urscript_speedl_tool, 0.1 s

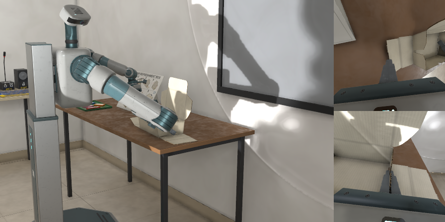R 32 632 2356, 70 60 39, 49 0 -87, 2. L -185 589 2707, 20 91 -36, 45 -41 -79, 0. Base. Camera 652, 0 21 98, 100 0 0

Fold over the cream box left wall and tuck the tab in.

speedl(in_tool([0.000, -0.003, 0.000, 0.00, 0.00, 0.00]), a=5) # right
rq_move(255) # right
speedl(in_tool([0.003, -0.059, 0.126, 0.00, 0.00, 0.00]), a=5) # left
rq_move(255) # left
set_base([0.000, 0.000, 0.00])
